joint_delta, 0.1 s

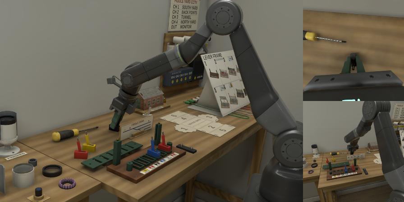R joints -5 43 78 -4 40 10, 683 -23 25, 34 -1 -94, -4 -100 0, 15. Torso joints 376. Base. Camera 104 1080 486, 36 -89 -28, -92 -39 8

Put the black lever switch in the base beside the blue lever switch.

R500490500501510498485 B500500500
